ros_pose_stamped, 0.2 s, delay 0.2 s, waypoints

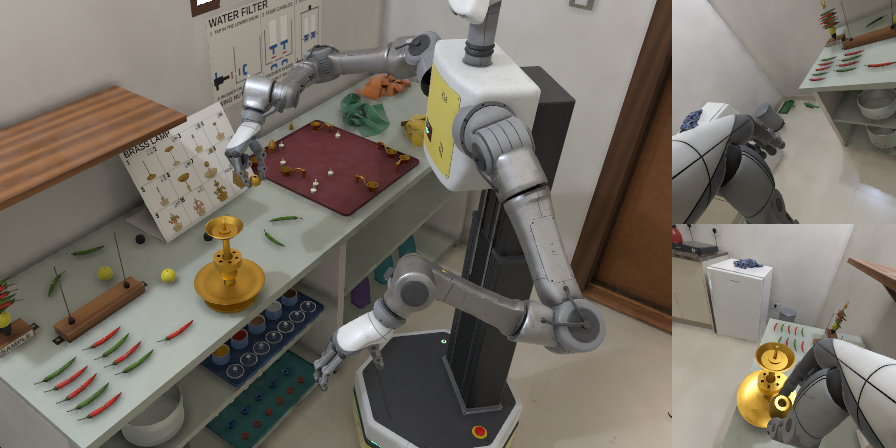R 575 -100 295, -26 28 -92, 84 54 -7, 15, tips 15 27 134, 16 69 135, 7 48 67, -12 47 60. L 421 500 224, 0 0 -100, -99 -17 0, 104, tips 9 10 133, 25 -112 135, 7 -113 135, -11 -113 131. Base. Camera 601 1301 1189, -14 -79 -60, -99 16 2
right_pose: {position: {x: 0.5751, y: -0.0998, z: 0.2954}, orientation: {x: -0.474, y: -0.859, z: -0.061, w: 0.184}}
right_gripper: {position: 0.0152}
right_thumb: {thumb_x: 0.0148, thumb_y: 0.0273, thumb_z: 0.1340}
right_index: {index_x: 0.0162, index_y: 0.0690, index_z: 0.1355}
right_middle: {middle_x: 0.0070, middle_y: 0.0484, middle_z: 0.0673}
right_ring: {ring_x: -0.0116, ring_y: 0.0471, ring_z: 0.0599}
left_pose: {position: {x: 0.4213, y: 0.4999, z: 0.2238}, orientation: {x: -0.765, y: 0.644, z: 0.001, w: 0.000}}
left_gripper: {position: 0.1037}
left_thumb: {thumb_x: 0.0088, thumb_y: 0.0100, thumb_z: 0.1331}
left_index: {index_x: 0.0249, index_y: -0.1124, index_z: 0.1349}
left_middle: {middle_x: 0.0065, middle_y: -0.1126, middle_z: 0.1353}
left_ring: {ring_x: -0.0114, ring_y: -0.1133, ring_z: 0.1313}
base: {forward: 0.0000, left: 0.0000, turn_left: 0.000}

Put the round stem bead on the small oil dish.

right_pose: {position: {x: 0.6401, y: -0.0088, z: 0.3054}, orientation: {x: -0.517, y: -0.834, z: -0.074, w: 0.176}}
right_gripper: {position: 0.0007}
right_thumb: {thumb_x: 0.0167, thumb_y: 0.0487, thumb_z: 0.1279}
right_index: {index_x: 0.0195, index_y: 0.0493, index_z: 0.1280}
right_middle: {middle_x: 0.0070, middle_y: 0.0485, middle_z: 0.0673}
right_ring: {ring_x: -0.0116, ring_y: 0.0471, ring_z: 0.0600}
left_pose: {position: {x: 0.4214, y: 0.4997, z: 0.2238}, orientation: {x: -0.765, y: 0.645, z: 0.000, w: 0.001}}
base: {forward: 0.0001, left: 0.0000, turn_left: 0.000}
